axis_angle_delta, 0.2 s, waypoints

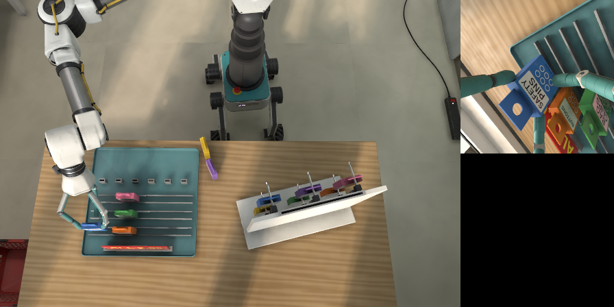R 740 -559 102, 55 -6 -83, -32 90 -28, 54, tips 0 -37 199, 23 14 198, -30 20 199. Base. Camera 890 -166 1139, -30 3 -95, 10 100 0

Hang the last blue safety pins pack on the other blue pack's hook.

position: -5.1 9.5 14.0; rotation: 0.10 0.87 0.48 6.2; gripper: 3.9; thumb: 0.0 0.6 -0.1; index: 0.0 0.0 0.0; middle: 0.6 -0.9 -0.2
base: 0.0 0.0 0.0
